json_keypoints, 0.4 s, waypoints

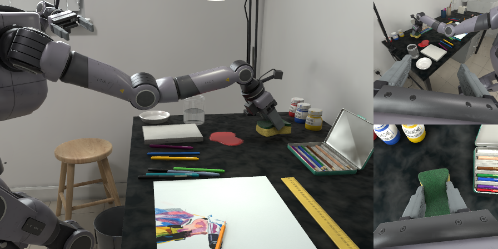R 612 -634 803, 51 -32 -80, -52 -85 2, 43. L 399 50 1062, -1 -94 -33, -97 9 -23, 94. Camera -412 -1098 1158, 74 59 -32, 62 -78 0
{"right": {"points": [551.4, -595.5, 898.7, 628.5, -607.8, 802.3, 595.8, -661.2, 803.3]}, "left": {"points": [399.9, 163.0, 1101.5, 343.9, 54.8, 1048.5, 454.2, 44.6, 1075.1]}}

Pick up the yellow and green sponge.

{"right": {"points": [526.8, -525.8, 905.5, 603.1, -542.3, 809.5, 568.9, -592.8, 810.3]}, "left": {"points": [400.0, 162.9, 1101.5, 343.9, 54.8, 1048.5, 454.3, 44.6, 1075.2]}}
